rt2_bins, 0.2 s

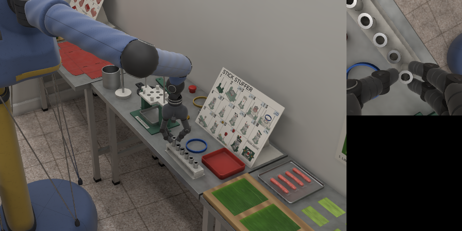R 547 -492 86, 0 0 -100, -83 55 0, 13, tips 0 -19 176, 15 15 178, -15 16 178. Base. Camera -200 -2009 1330, 36 75 -56, 90 -43 1

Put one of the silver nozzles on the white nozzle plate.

0 129 129 145 128 128 128 255 128 128 128 128 128 128 128 128 128 128 128 128
